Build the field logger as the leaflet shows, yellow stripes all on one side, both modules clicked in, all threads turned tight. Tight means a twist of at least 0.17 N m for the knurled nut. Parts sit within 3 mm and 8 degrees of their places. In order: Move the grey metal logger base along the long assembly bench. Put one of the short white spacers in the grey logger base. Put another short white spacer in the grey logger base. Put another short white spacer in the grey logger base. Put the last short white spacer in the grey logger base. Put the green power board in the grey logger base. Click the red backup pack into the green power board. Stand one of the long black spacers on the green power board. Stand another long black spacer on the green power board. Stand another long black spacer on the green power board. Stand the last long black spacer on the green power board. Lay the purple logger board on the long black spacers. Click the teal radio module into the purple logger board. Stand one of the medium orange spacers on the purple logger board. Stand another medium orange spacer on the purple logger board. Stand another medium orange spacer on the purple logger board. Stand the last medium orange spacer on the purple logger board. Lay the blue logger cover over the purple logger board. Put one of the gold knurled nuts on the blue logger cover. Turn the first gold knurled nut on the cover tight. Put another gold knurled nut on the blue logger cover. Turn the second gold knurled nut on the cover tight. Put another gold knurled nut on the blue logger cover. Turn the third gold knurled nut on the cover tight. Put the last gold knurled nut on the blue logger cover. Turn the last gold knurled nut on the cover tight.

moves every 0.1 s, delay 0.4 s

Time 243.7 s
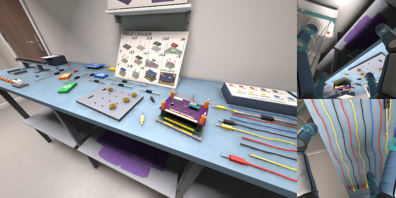C534 R606524280500600500599500514116t500435623i595500610m500565623r404500608e644446219 L386515284523597506415517549117t500565623i565500623m500435623r436500623e356445217 E500534

R500499500 B497515593
B498516593
B498517590
B498518585
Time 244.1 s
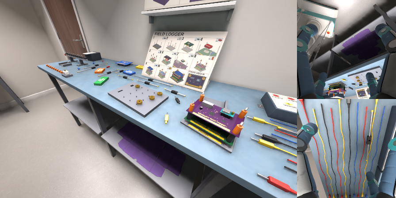C534 R605524280500600500599500514116t500435623i595500610m500565623r404500608e644446219 L386515284523597507414517549117t500565623i565500623m500435623r436500623e356445217 E500534

B498521579
B497522574
R499499500 B496523572
B496525568
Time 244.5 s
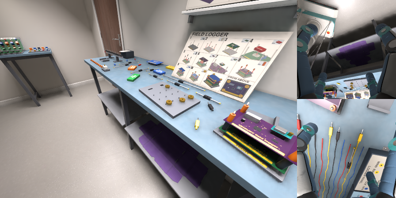C534 R605524280500600500599500514116t500435623i595500610m500565623r404500608e644446218 L386515284523597507414517549117t500565623i565500623m500435623r436500623e356445217 E500534

B496527563
B497528554
R500499500 B496528548
R501499499 B496530538
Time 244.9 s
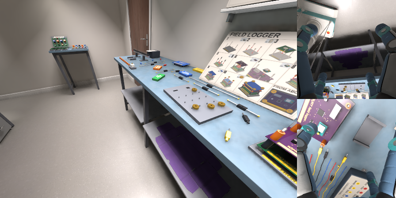C534 R605524280500600500599500514116t500435623i595500610m500565623r404500608e644446219 L386515284523597507415517549117t500565623i565500623m500435623r436500623e356445217 E500534

B496531533
L499499501 B496532526
B496532516
R501499499 B496533510
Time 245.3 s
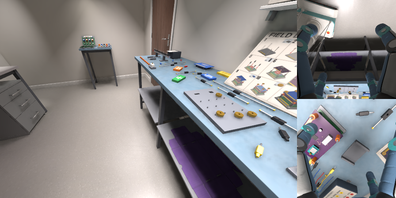C534 R605524280500600500599500514116t500435623i595500610m500565623r404500608e644446221 L386515284523597507415517549117t500565623i565500623m500435623r436500623e356445214 E500534

B497534504
B502534501
L500499499 B510534497
L500500503500501500500 B519534486
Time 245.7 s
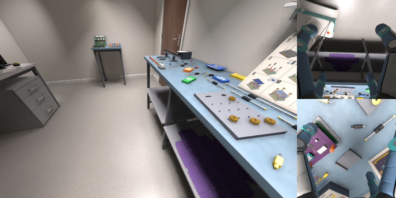C534 R605524280500600500599500514116t500435623i595500610m500565623r404500608e644446221 L386515284523597506415517549117t500565623i565500623m500435623r436500623e356445213 E500534

B526533484
R501500502 B532532485
B540531486
L500499499 B546531487
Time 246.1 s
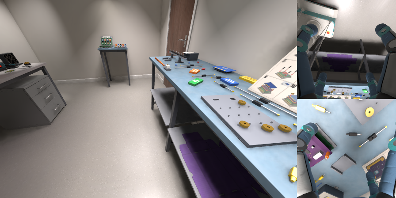C534 R606524280500600501599500514116t500435623i595500610m500565623r404500608e644446222 L386514284523597507415517549117t500565623i565500623m500435623r436500623e356445213 E500534

B551530488
B556529489
B561528490
B564527491
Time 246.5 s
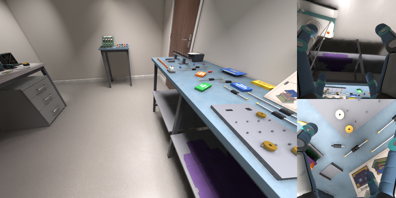C534 R606524279500600500599500514116t500435623i595500610m500565623r404500608e644445219 L386514284523597507415517550117t500565623i565500623m500435623r436500623e356445211 E500534

B565527491
B565526491
B566525491
B565525490
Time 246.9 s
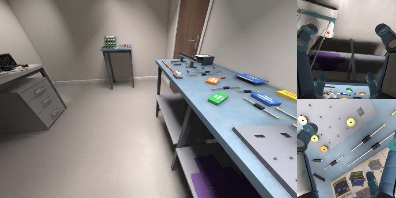C534 R606524279500600500599500514116t500435623i595500610m500565623r404500608e644445218 L386514284523597507415517550117t500565623i565500623m500435623r436500623e356445210 E500534

L500499499 B562524490
B559524490
B555523489
B550523487
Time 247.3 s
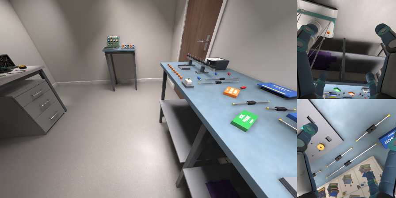C534 R606524279500600500599500514116t500435623i595500610m500565623r404500608e644445218 L386514284523597507415517550117t500565623i565500623m500435623r436500623e356445210 E500534

B544522486
B538522486
B531522485
B524522483
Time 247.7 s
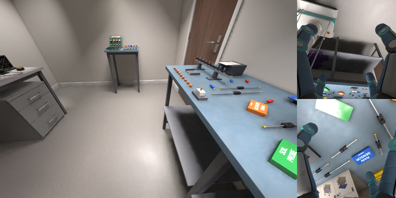C534 R606524279500600500599500514116t500435623i595500610m500565623r404500608e644445218 L386515284523597506415517550117t500565623i565500623m500435623r436500623e356445210 E500534

B516522481
B508522479
hold
hold
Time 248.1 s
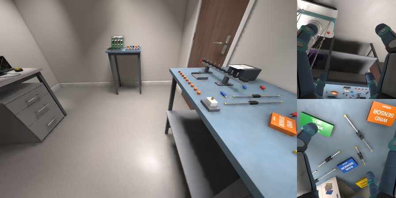C534 R606524279500600500599500514116t500435623i595500610m500565623r404500608e644445220 L386515284523597506415517550117t500565623i565500623m500435623r436500623e356445211 E500534

hold
hold
R512499506t500503500m500497500 B500500500
R526499513t500504501i501500499m500494501
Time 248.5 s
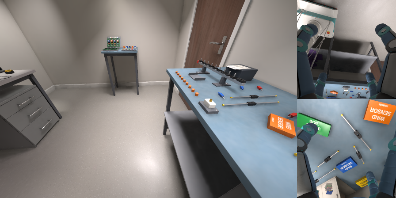C534 R606524279500600500599500514116t500435623i595500610m500565623r404500608e644445223 L386515284523597506415517550117t500565623i565500623m500435623r436500623e356445212 E500534

R537499518500499500500t500503500m500497500
R543498521t500504501m500494501
R546498524500499500500t500509501i499500500m500486502r503500502 L500499498
R546499525t500501500i502500498m500497500r501500500 L500499499
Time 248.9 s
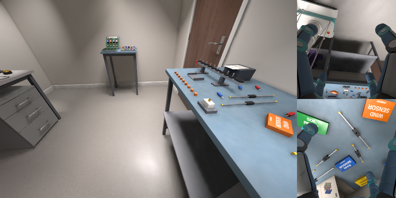C534 R609524281500600500599500514114t500437623i595500610m500564623r404500608e644445222 L386515284523597507415517550117t500565623i565500623m500435623r436500623e356445213 E500534

R546499525500499500500t500497499i503500497m500504499r500500499
R546498524i502500498r498500498
R546498523i502500498r499500499
R546500523500499499500r499500500
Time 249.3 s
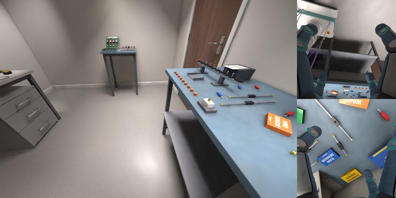C534 R629524291500600500599500515098t500443624i593500612m500555625r405500610e644446223 L386515284523597507415517550117t500565623i565500623m500435623r436500623e356445213 E500534

R542509522i502500498
R535518518501499500500i502500498
R522523510
R509521502
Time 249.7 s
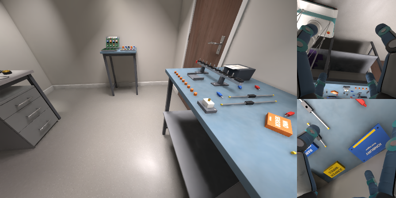C534 R649524301500600500599501517109t500439623i592500613m500561624r404500608e645451230 L386515284523597507415517550117t500565623i565500623m500435623r436500623e356445213 E500534

R503512499i504500497
L500499501
R500499499
Ri503500497
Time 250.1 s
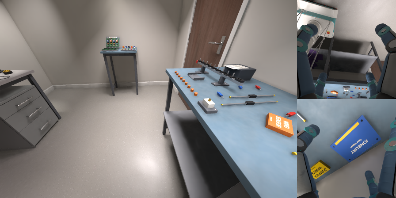C534 R662533307499600500598501518109t500438623i590500614m500561623r404500608e644459239 L386514284523597507415517550117t500565623i565500623m500435623r436500623e356445213 E500534

Ri503500497
Ri503500497
Ri502500498 L500499499
hold
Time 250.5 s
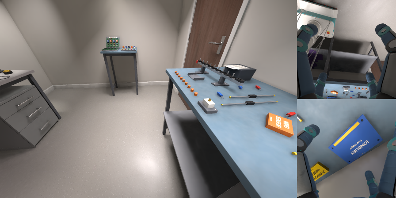C534 R662535307500600500598500518109t500438623i593500611m500561623r404500609e645461239 L386515284523597507415517550117t500565623i565500623m500435623r436500623e356445213 E500534

hold
R506507501i502500498
R514517503i502500498
R518526504i502500498e497516516
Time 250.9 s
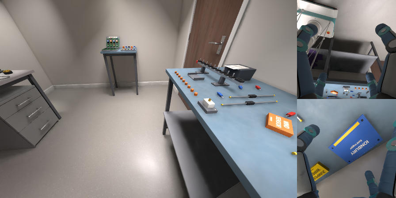C534 R662535307500600500598500518109t500438623i592500612m500561623r404500609e645461239 L386515284523597507415517550117t500565623i565500623m500435623r436500623e356445213 E500534

R518531503500501500500
R512531502
R506531500i504500497
R503525500
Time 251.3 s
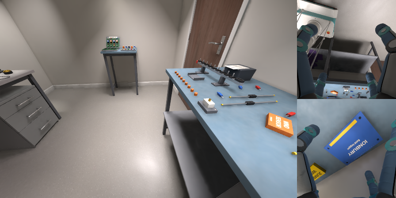C534 R666540308500600500598500518109t500438623i591500613m500561623r404500609e644463241 L386515284523597507415517550117t500565623i565500623m500435623r436500623e356445213 E500534

R501521500
R500516500i503500497
R500512500i503500497
R500506500i503500497
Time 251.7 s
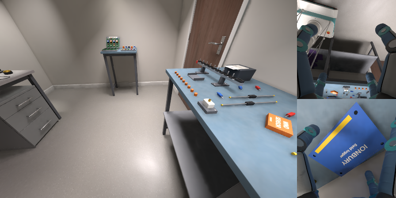C534 R671555309500600500599500517109t500438623i591500613m500561623r404500609e642472247 L386515284523597506415517550117t500565623i565500623m500435623r436500623e356445213 E500534

Ri502500498
hold
Rt500504500i504500497m500497500
Rt500512500m500489500
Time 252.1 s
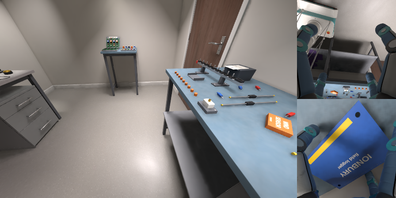C534 R671562309500600500599500517109t500438623i593500612m500561623r404500609e641477249 L386515284523597507415517550117t500565623i565500623m500435623r436500623e356445213 E500534

Rm500489500
Rt500509500m500489500
Rt500503500m500490500
Rt500498500i501500499m500493500
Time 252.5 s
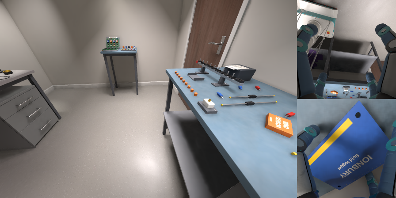C534 R671562309500600500599500517106t500440623i593500612m500560623r404500609e641478249 L386515284523597507415517550117t500565623i565500623m500435623r436500623e356445213 E500534

Rt500505501i498500501m500485500r503500503
Rt500512500i495500504m500481498r506500505
Ri494500505m500483499r506500505
Rt500519498i495500504m500479497r506500505
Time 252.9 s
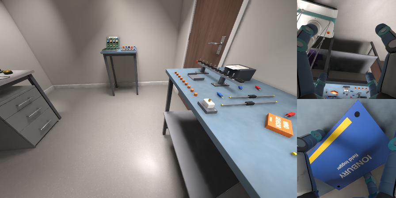C534 R671562309500600500599500517090t500448623i595500610m500551623r404500609e641478249 L386515284523597507415517550117t500565623i565500623m500435623r436500623e356445213 E500534

Rt500519497i497500502m500481497r505500504
Rr505500504
Rt500516498i498500501
R499498499i498500501r503500502
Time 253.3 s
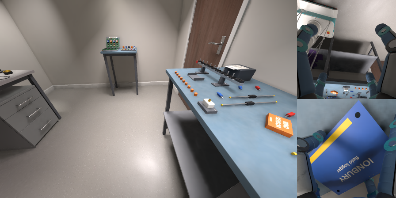C534 R671562309500600500599500517080t500450624i588500615m500543623r409500613e641478249 L386515284523597507415517550117t500565623i565500623m500435623r436500623e356445213 E500534

R498491499i496500502
R498483499
R498474499t500515498i496500502r501500500
R499466499i496500502r501500501
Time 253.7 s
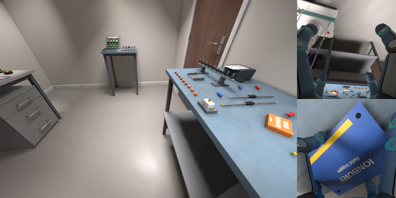C534 R671562309500600500599500517078t500452623i585500617m500543622r414500617e641478249 L386515284523597507415517550117t500565623i565500623m500435623r436500623e356445213 E500534

R501456499i496500502r502500501
R500449500i496500502r503500502
R496447501i497500502m500483498r502500501
R491449503500499500500
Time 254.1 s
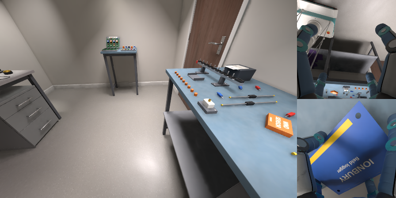C534 R670554309500600500599500517078t500451623i581500619m500543622r416500618e642473247 L386515284523597507415517550117t500565623i565500623m500435623r436500623e356445213 E500534

R479458509500495500500
R466469515499492500500i500500499r502500501
R458482518499490500500
R453492520500490500500
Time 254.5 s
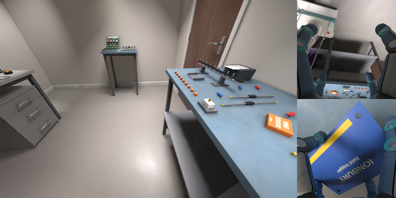C534 R669532309500600500599500517078t500451623i577500621m500542622r418500619e644463243 L386515284523597507415517550117t500565623i565500623m500435623r436500623e356445213 E500534

R452497520500490500500i499500500r502500501e494501515
R451499519500490500500e493501517
R450499516500490500500e493502516
R449499512500490501500e493502515
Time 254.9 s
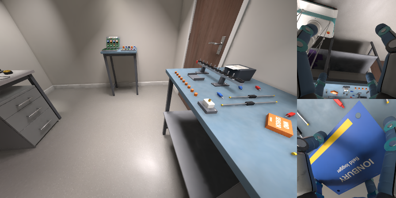C534 R654521317500600500596500529078t500451623i576500621m500542622r419500619e643458244 L386515284523597507415517550117t500565623i565500623m500435623r436500623e356445213 E500534

R449499507500489501500
R449498503500489500500
R448499499500490500500
R447499496500490500500
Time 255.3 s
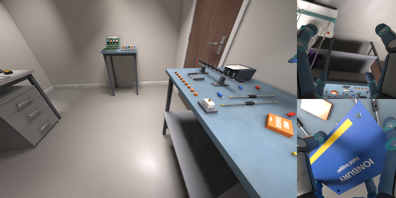C534 R632521325500600500590500544078t500451623i576500621m500542622r419500620e640459251 L386515284523597507415517550117t500565623i565500623m500435623r436500623e356444213 E500534

R449498493500490500500
R449498491500490500500m500484498r502500501
R448499491500490501500
R449499492500490501500e485500520
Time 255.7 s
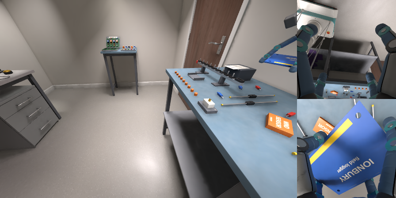C534 R608521326500600500582500558078t500451623i576500621m500542622r419500620e637460258 L386515284523597507415517550117t500565623i565500623m500435623r436500623e356445213 E500534

R449499492500490500500e483502522
R448499491500490500500e479503524
R448499491500490500500m500483498r503500501e475504526
R449499491500490500500
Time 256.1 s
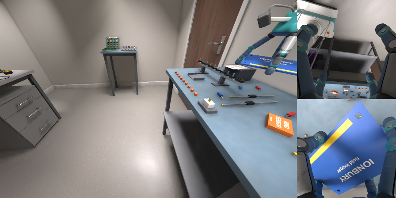C534 R585521323500600500572500570078t500451623i576500621m500543622r420500620e632462265 L386515284523597507415517550117t500565623i565500623m500435623r436500623e356445213 E500534

R449497492501491501500
R449499492500491501500r504500502
R449499492500490500500
R448499492500490500500
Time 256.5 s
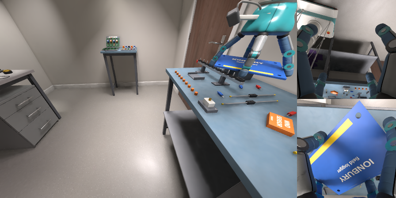C534 R562520319500600500560500580078t500451623i576500621m500543622r420500620e623462276 L386514284523597506415517550117t500565623i565500623m500435623r436500623e356445213 E500534

R448498492500490500500
R448498491500490500500
R449499491500490501500
R449499492500490501500
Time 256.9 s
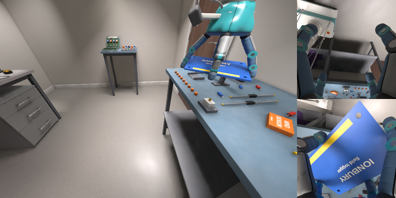C534 R539520316500600500547500588078t500451623i576500621m500543622r421500620e609464287 L386514284523597507415517550117t500565623i565500623m500435623r436500623e356445213 E500534

R450498492501490500500
R452498492501491500500
R461498494500493500500
R473499495500495500500
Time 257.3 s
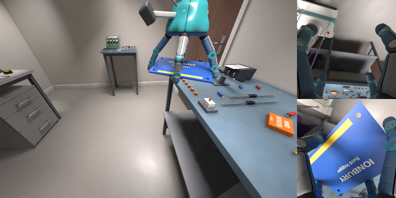C534 R516520312500600500533501594078t500451623i576500621m500543622r421500620e590465295 L386514284523597507415517550117t500565623i565500623m500435623r436500623e356445213 E500534

R487499497500497501500
R496498499
hold
hold
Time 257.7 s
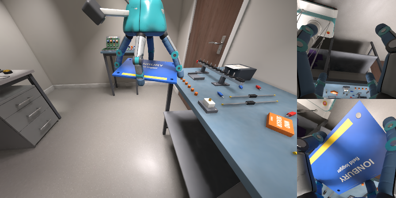C534 R497520309501600500521500598078t500451623i576500621m500543622r421500620e570465298 L386514284523597507415517550117t500565623i565500623m500435623r436500623e356445213 E500534

hold
B497500498
B491500493
B485500488
B478500483
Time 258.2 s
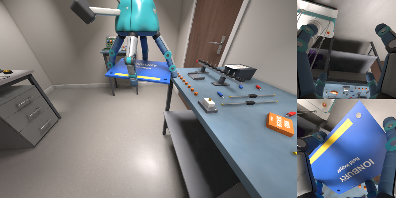C534 R494520309500600500520500598078t500451623i576500621m500543622r421500620e567465298 L386514284523597507415517550117t500565623i565500623m500435623r436500623e356445213 E500534

B472500479
B466499474
R501499498 B461499469
L500498499 B455499461
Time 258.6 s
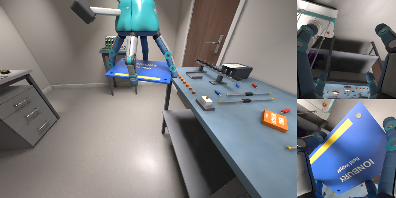C534 R494520309500600500520500598078t500451623i576500621m500543622r421500620e567465297 L386514284523597506415517550117t500565623i565500623m500435623r436500623e356444212 E500534

B450498456
B446498450
L500499498 B442499442
B438499435
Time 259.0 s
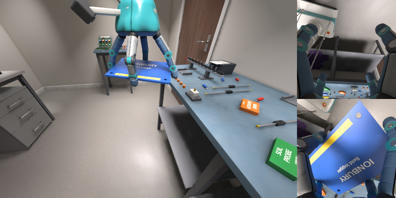C534 R494520309500600500520500598078t500451623i576500621m500543622r421500620e567465298 L386514284523597506415517550117t500565623i565500623m500435623r436500623e356445212 E500534

R501498500 L501499500 B435499432
B433500428
B430501423
B429500423
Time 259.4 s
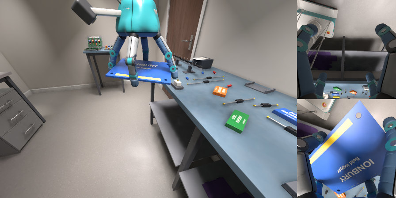C534 R495520309500600500520500598078t500451623i576500621m500543622r421500620e567465298 L386514285523597507415517550117t500565623i565500623m500435623r436500623e356445213 E500534

B430500424
B430501421
B430501420
B431501423
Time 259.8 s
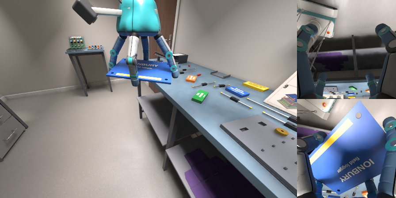C534 R495520309499600500520500598078t500451623i576500621m500543622r421500620e567465298 L386514285523597506415517550117t500565623i565500623m500435623r436500623e355445214 E500534

B431501423
B433501425
B436501427
B439501429
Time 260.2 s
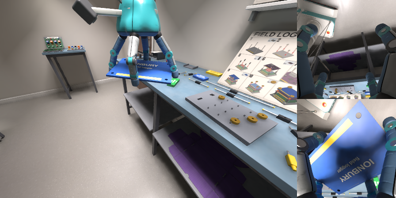C534 R495520309499600500520500598078t500451623i576500621m500543622r421500620e567465298 L386514285523597506415517550117t500565623i565500623m500435623r436500623e355445214 E500534

B442501432
R499499500500500499500 B446501436
B451501440
B456500444
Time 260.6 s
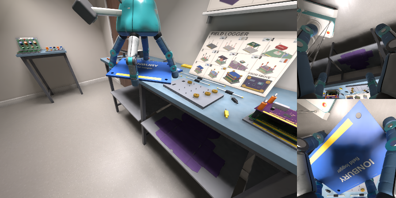C534 R495520309499600500520500598078t500451623i576500621m500543622r421500620e567465298 L386514285523597507415517550117t500565623i565500623m500435623r436500623e355445214 E500534

B461500449
L499499500 B466500452
B472499457
B479499462
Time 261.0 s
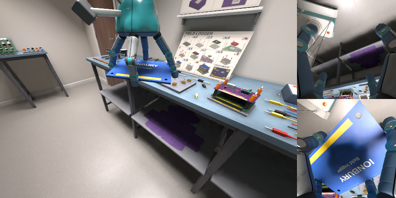C534 R495520309500600500520500598078t500451623i576500621m500543622r421500620e567465298 L386514285523597507415517550117t500565623i565500623m500435623r436500623e356445214 E500534

L500500501 B485498468
B491498478
R499499500 L499499499 B499497483
B509497480
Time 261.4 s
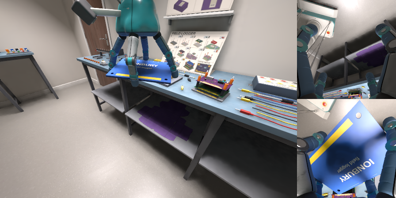C534 R495520309500600500520500598078t500451623i576500621m500543622r421500620e567465299 L386514285523597507415517550117t500565623i565500623m500435623r436500623e356445214 E500534

B520496476
B530497472
B539497468
B546496457
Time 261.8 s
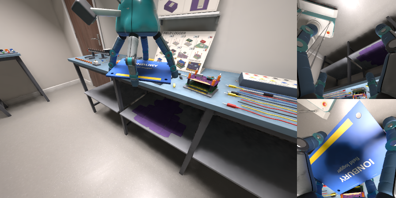C534 R495520309500600500520500598078t500451623i576500621m500543622r421500620e567465299 L386514285523597507415517550117t500565623i565500623m500435623r436500623e356445214 E500534

B553495449
L503499503 B557495443
B558495440
B559493442
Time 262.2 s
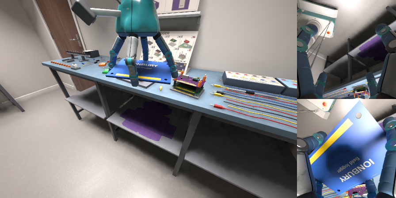C534 R495520309500600500520500598078t500451623i576500621m500543622r421500620e567465298 L386514284523597507415517550117t500565623i565500623m500435623r436500623e356445213 E500534

B557491449
R502499500 B553490453
B548489461
B541487472
